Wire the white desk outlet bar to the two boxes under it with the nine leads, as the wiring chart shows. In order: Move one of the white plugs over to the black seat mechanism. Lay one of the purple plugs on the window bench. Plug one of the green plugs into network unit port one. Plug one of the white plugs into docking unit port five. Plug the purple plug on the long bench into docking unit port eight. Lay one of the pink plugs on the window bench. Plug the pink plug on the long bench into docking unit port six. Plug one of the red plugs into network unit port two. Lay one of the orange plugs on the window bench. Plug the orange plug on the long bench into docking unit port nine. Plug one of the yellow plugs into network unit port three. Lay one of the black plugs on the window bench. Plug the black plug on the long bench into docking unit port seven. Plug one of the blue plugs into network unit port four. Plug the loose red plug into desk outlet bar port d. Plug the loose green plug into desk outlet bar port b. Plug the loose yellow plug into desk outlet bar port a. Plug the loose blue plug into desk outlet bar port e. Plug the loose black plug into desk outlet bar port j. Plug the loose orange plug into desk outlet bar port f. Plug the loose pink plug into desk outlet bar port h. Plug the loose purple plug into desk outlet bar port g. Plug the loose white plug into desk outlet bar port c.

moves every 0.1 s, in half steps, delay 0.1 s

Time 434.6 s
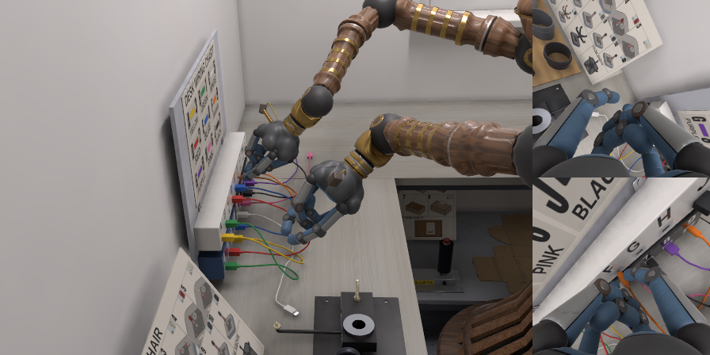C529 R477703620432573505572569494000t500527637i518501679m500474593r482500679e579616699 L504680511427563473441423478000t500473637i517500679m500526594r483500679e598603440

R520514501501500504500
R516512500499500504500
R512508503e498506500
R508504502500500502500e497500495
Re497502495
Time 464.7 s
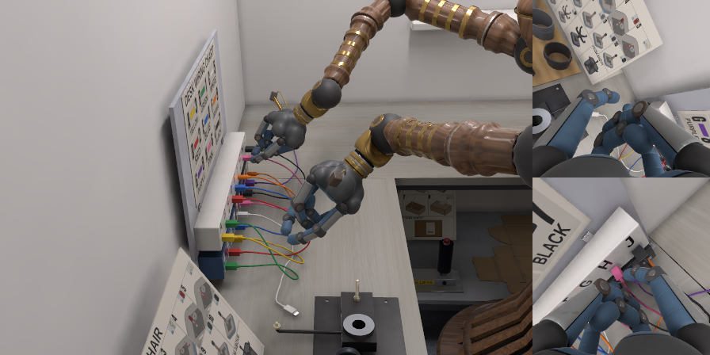C529 R481705649426567509567574497000t500527637i518500679m500474593r482500679e591613717 L504680511427563473441423478000t500473637i517500679m500526593r483500679e598603440

hold
R504494501
R514480501
R527464500500502500500
R545454501
R560452506500506500500
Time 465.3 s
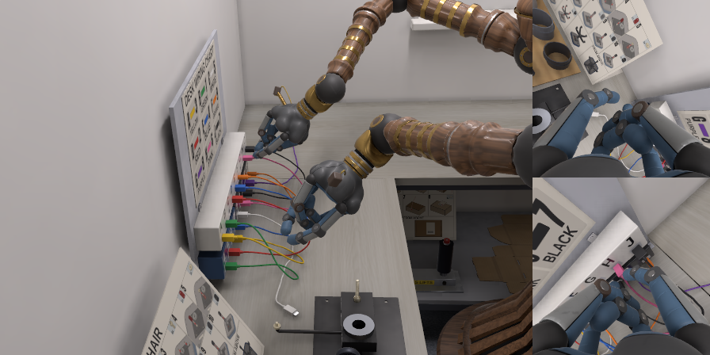C529 R486698649427567509567574496000t500527636i518500679m500474593r482500679e594608719 L504680511427563473441423478000t500473637i517500679m500526593r483500679e598603440

R567458522500514500500
R562470542500522500500e525488523
R542482557498530500500e516522527
R524494570499536498500
R515500574499538498500
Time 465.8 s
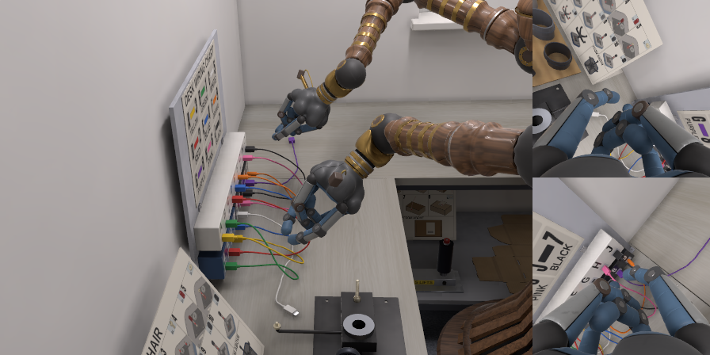C529 R500691661430568525565574481000t500527636i518500679m500474593r483500679e601606726 L504680511427563473441422478000t500473636i517500679m500526593r483500679e598603440

R514500571500538500500
R514500571500538500500
R511500573500540500500
R511500575500540500500
R511500573500538500500e495506497
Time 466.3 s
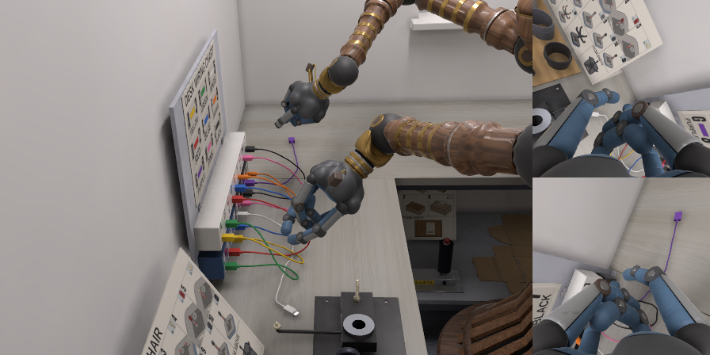C529 R503691681443568547554573458000t500527636i518500679m500474593r483500679e602608727 L504680511427563473441422478000t500473637i517500679m500526593r483500679e598603440

R511500573500538500500e495504497
R509500572500538500500e493510496
R511502573500538500500e494514499
R511502575500538500500e494514499
R509500574500538500500
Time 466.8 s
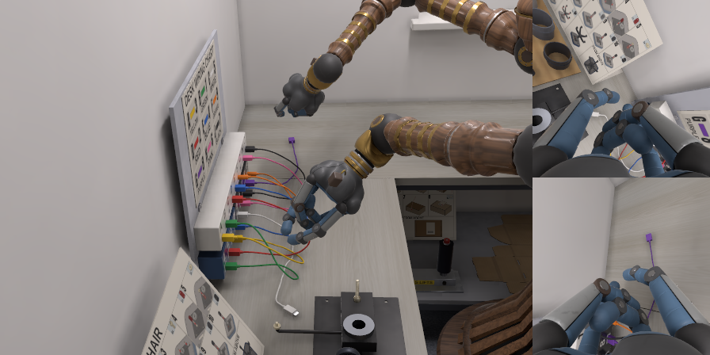C529 R506692702463568563535573441000t500527636i518500679m500474593r483500679e602609728 L504680511427563473441422478000t500473636i517500679m500526594r483500679e598603440

R509500572500536500500
R511502573502536500500e490502491
R511504575502536500500e488500489
R508518568500534502500e485520492
R509540558500530502500
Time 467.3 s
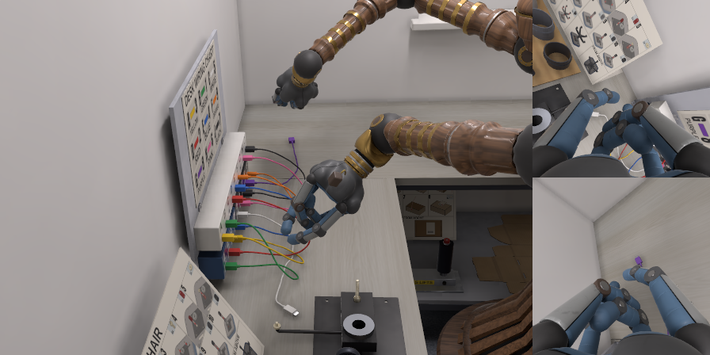C529 R509694722486569571513573433000t500527637i518500679m500474593r483500679e601612727 L504680511427563473441422478000t500473637i517500679m500526593r483500679e598603440

R505560540500520500500
R503576521500510500500
R502584507502504500500e480554491
R502584500e480554489
R502580499e482556489
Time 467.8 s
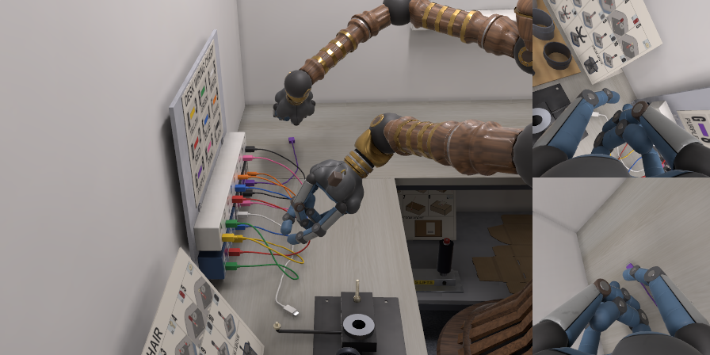C529 R510715728494568573506573432000t500527636i518500679m500474593r483500679e597625726 L504680511427563473441422478000t500473637i517500679m500526594r483500679e598603440

R504574499e489550493
R502554499e495544497
R502534500e498538500
R502514500e500522500
Re497512497
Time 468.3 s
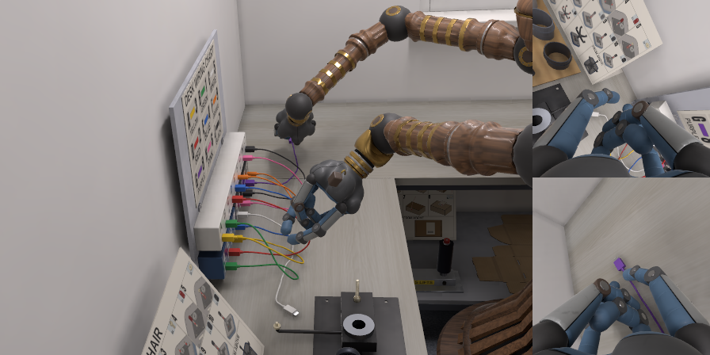C529 R510728728493568573506573432000t500527637i518500679m500474593r483500679e595635726 L504680511427563473441422478000t500473637i517500679m500526593r483500679e598603440

hold
R502498500
hold
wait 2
R502506509
R502514519
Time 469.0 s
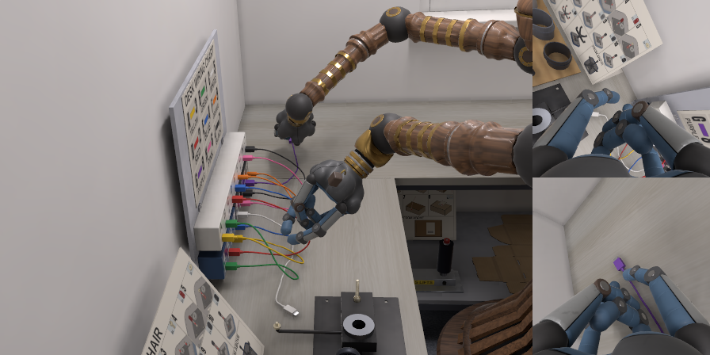C529 R510728728493568573506573432000t500527636i518500679m500474593r483500679e596636726 L504680511427563473441422478000t500473637i517500679m500526593r483500679e598603440

R500524527500502500500
R499528529
R501528521
R501522513500500502500
R502516509
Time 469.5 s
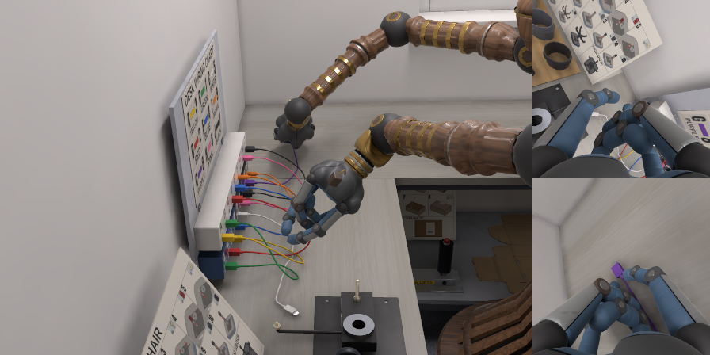C529 R510735734494568573506573432000t500527636i518500679m500474593r483500679e597641727 L504680511427563473441423478000t500473636i517500679m500526594r483500679e598603440

R502514509
R501516506
R501520502i500502501r499503501
R501518502i501506502r497506501
Ri502512503r496511503
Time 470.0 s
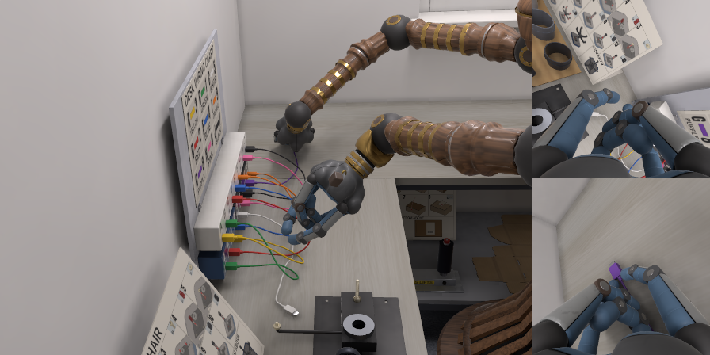C529 R509738735494568573505574432000t500527637i516495678m500474593r485495678e596643727 L504680511427563473441422478000t500473637i517500679m500526593r483500679e598603440

Ri504517503r494516503
Ri507518503r492518504
Ri509518503r490518504
Ri486502493r514502494
Ri478502486r522501486
